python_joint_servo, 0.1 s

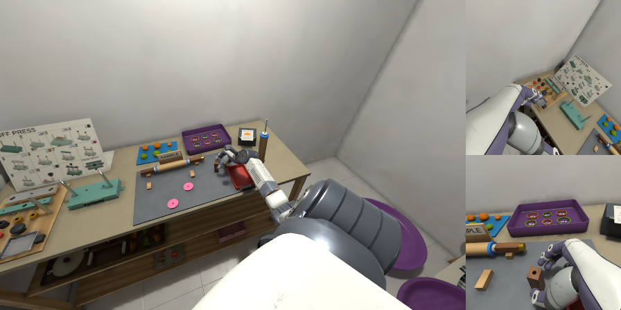R joints 9 25 23 73 48 -45 19, 592 -498 67, 46 49 -74, 73 -69 0, 40, tips 15 20 124, 24 74 125, 6 74 125, -10 40 66, -21 39 59. L joints 33 52 4 123 61 -88 90, 540 297 466, 39 -71 -58, -79 -58 18, 96, tips 15 12 123, 21 -106 124, 4 -106 125, -13 -107 122, -28 -104 102. Torso joints 806. Base. Head -49 42. Camera 105 -63 724, 49 -56 -67, -75 -66 0
right.servo_j([0.162, 0.434, 0.403, 1.278, 0.837, -0.792, 0.327])
right.gripper.move(0.040)
right.move_thumb(0.015, 0.020, 0.124)
right.move_index(0.024, 0.074, 0.125)
right.move_middle(0.006, 0.074, 0.125)
right.move_ring(-0.010, 0.040, 0.066)
right.move_little(-0.021, 0.039, 0.059)
left.servo_j([0.573, 0.905, 0.064, 2.148, 1.057, -1.533, 1.572])
left.gripper.move(0.096)
left.move_thumb(0.015, 0.012, 0.123)
left.move_index(0.021, -0.106, 0.124)
left.move_middle(0.004, -0.106, 0.125)
left.move_ring(-0.013, -0.107, 0.122)
left.move_little(-0.028, -0.104, 0.102)
torso.move(0.806)
base.move(0.000, 0.000, 0.000)
head.move(-0.851, 0.740)

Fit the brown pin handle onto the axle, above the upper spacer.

right.servo_j([0.178, 0.422, 0.390, 1.237, 0.838, -0.761, 0.305])
right.move_thumb(0.015, 0.019, 0.124)
right.move_index(0.024, 0.075, 0.125)
right.move_middle(0.006, 0.075, 0.125)
right.move_ring(-0.010, 0.040, 0.067)
left.servo_j([0.573, 0.905, 0.065, 2.148, 1.057, -1.533, 1.572])
